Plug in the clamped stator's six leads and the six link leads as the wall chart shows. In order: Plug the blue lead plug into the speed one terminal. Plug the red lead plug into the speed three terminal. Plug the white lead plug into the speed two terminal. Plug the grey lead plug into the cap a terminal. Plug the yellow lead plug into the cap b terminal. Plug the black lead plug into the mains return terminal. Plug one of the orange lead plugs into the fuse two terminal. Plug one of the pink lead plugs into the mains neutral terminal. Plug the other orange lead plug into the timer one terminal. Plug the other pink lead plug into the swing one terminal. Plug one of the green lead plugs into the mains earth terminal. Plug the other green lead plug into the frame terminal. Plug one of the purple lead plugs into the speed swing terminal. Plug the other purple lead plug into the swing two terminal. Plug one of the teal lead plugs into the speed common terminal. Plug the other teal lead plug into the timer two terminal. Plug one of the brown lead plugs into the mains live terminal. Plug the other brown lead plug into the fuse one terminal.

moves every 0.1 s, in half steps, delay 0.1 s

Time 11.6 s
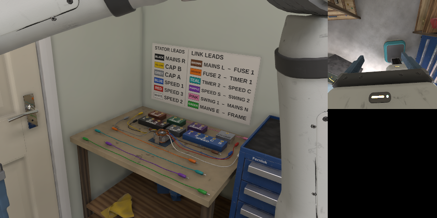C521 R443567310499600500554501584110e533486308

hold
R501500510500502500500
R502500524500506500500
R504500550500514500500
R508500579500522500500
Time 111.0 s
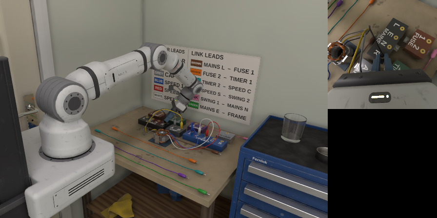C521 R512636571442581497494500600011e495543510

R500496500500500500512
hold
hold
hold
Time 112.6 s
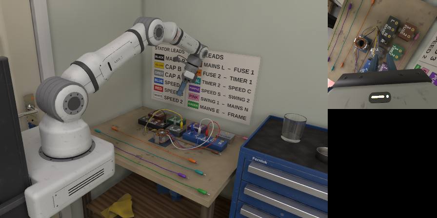C521 R527597567466594494505508600023e491520504

R498444407487512465500
R492462395487512465500
R490480391489512466500
R489492387489512466500
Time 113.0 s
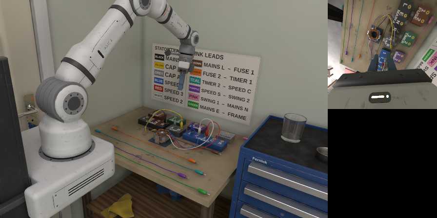C521 R527587547491599489518513598023e479494491

R489502387487512465500
R488510388487512465500
R489524392487512465500
R492538395487512465500
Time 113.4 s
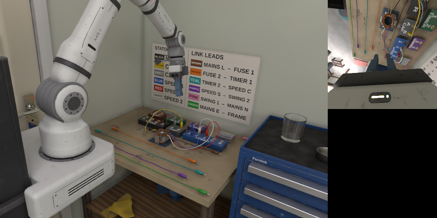C521 R524587526511598482529515595023e468479477

R495556407489512466500
R497574424490512465500
R502590442489512463500
R507598459487512465500
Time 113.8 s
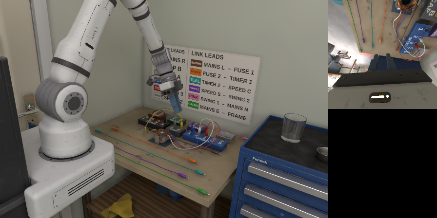C521 R523601505536588471542512590023e465477475

R511600472489514466500
R513600479490514465500
R511590486492512463500
R511574492492512463500
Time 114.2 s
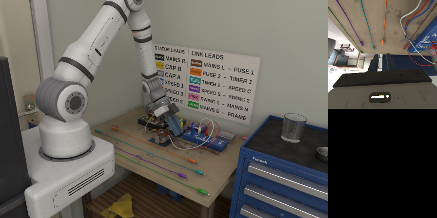C521 R525623498554574459553508584023e473491492

R509554494492510469500
R506534494493508476500
R501516496497504486500
hold
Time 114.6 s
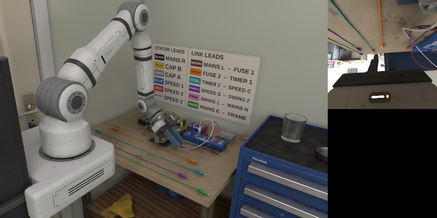C521 R527633497564560452560501580023e477508506

R500500500
hold
hold
R511502492500502500500
R523506483
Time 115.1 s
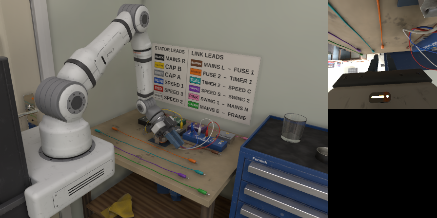C521 R527634497565559452560500580023e477509507

R535516473499502501500
R543522469
R541530470500502500500
R533534476
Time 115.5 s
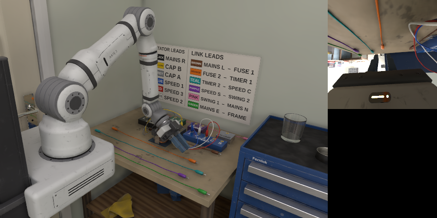C521 R534637492564559450561501579023e484512504

R521534485
R511530492
R503522497
R501514499
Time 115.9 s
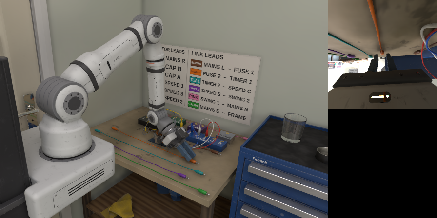C521 R539644489564559450562500579023e490519504

hold
hold
R500500500500500500477
hold
hold
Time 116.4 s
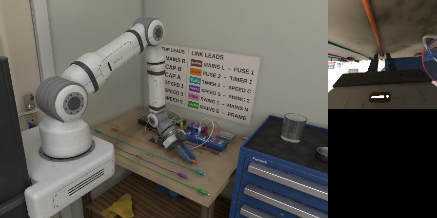C521 R539645489564559450561500579023e490520504

hold
R499500499
hold
hold
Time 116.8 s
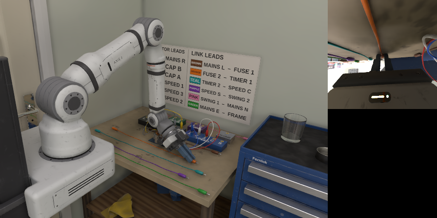C521 R539645489564558450561500579011e490520505

hold
R500488500
R499474501
R497452508506504503500
R494434520511506506500
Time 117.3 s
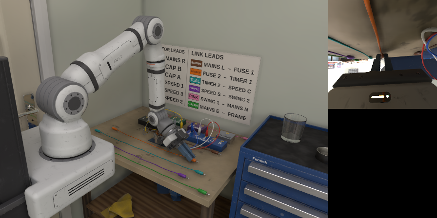C521 R539644489564559450561500579011e490518504

R490422535518508513500
R484420552525510517500
R480426571530512518500
R477436582531514520500
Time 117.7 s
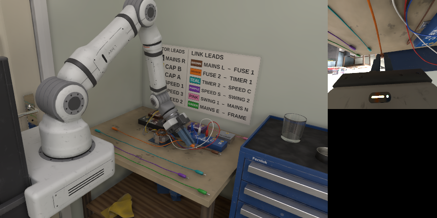C521 R538630494557568454565497576011e482501496

R476448589530514521500
R476456595530512521500
R474464602530512518500
R471470605530512518500
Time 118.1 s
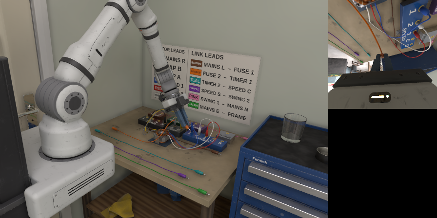C521 R533617512543584466573490568011e475491490

R470478606531512520500
R473484606531514520500
R473490609531514520500
R471496610531512520500
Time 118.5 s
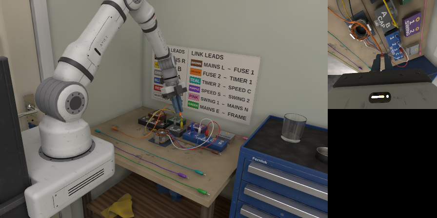C521 R526610537526595485581487557011e472490491

R471500610531512520500
R471504610531512520500
R471510610531512520500
R470516609531514520500
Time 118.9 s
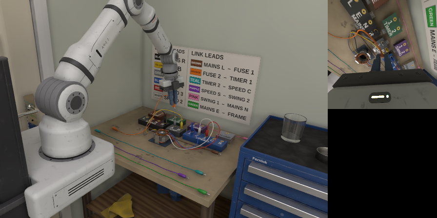C521 R520609561512599506587487547011e473495497

R471524607531514520500
R474532605531512520500
R474542599531512520500
R476550589531514520500
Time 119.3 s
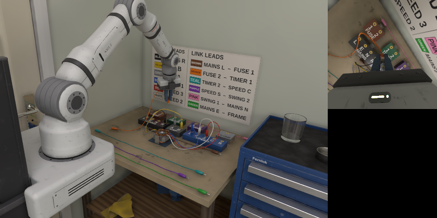C521 R514613585499596527593491536011e475504504

R481556566531514520500
R489554542528512520500
R494542520524510516500
R499528507517508511500
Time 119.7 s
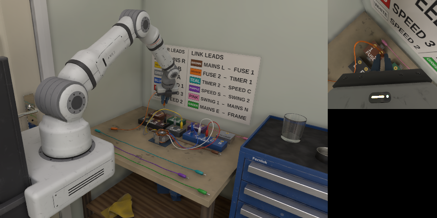C521 R510623600489587548597498526011e478515510

R499514501
hold
R499502499500500500500
hold
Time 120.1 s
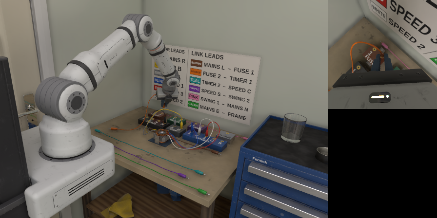C521 R510627601487583555597501523011e480518510

hold
hold
hold
hold
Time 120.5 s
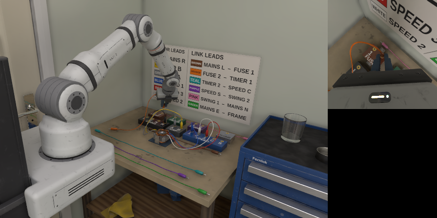C521 R510627601487583555597500523011e480518510

hold
hold
hold
hold
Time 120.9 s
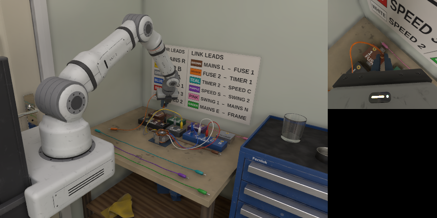C521 R510627601487583555597501523011e480518510

R496508499501500501500
R492516497504502501500
R493518499
R497514503
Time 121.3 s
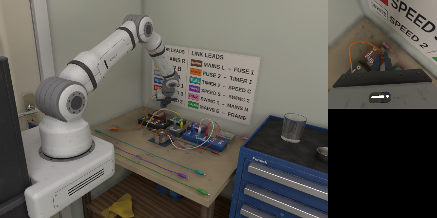C521 R509629601487582556598501522011e480518511

R499512504
R499510507
R497508508
R497508508
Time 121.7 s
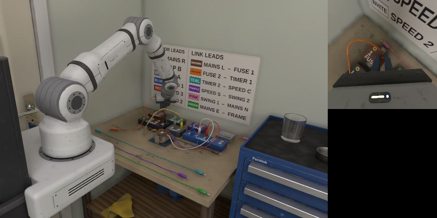C521 R508632602487582556598501522011e481521512

R499510504
R500512500
R500520500
R500526500
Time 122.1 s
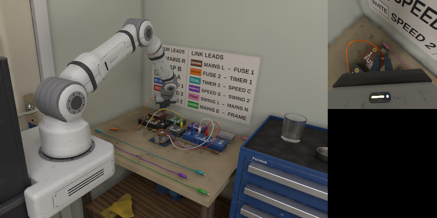C521 R508633603487582556598501522011e481522513

R500526500
R500532500
R500532500
R500524500
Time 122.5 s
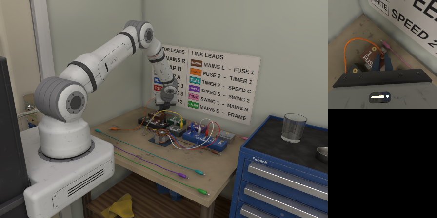C521 R508636603487581558598500522011e481524513

R500516500
R500506500
R500502500
R500498500
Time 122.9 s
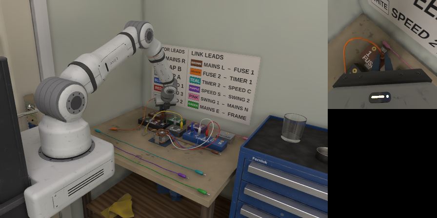C521 R508636603487581557598501522011e481524513

hold
hold
R500498500499500501512
hold
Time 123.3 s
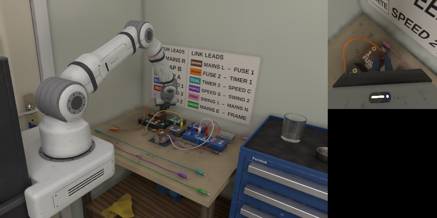C521 R508636603487581557598501522011e481524513

hold
hold
hold
hold
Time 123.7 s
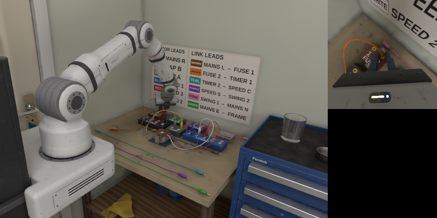C521 R508636603486582556598501522023e481524513

R501492493
R503478483
R509458469
R511440455
R510444456499502501500
